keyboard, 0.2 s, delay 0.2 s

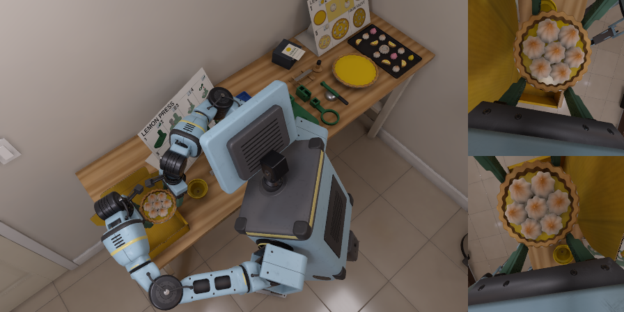R -241 1233 519, -16 98 -13, -63 0 78, 75. L -340 1234 439, 25 95 18, 63 -2 -78, 75. Base. Camera 1451, -1 87 49, 100 1 0

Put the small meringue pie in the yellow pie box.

R> a17 f28 s5 x1 L> a16 f28 s5 x1
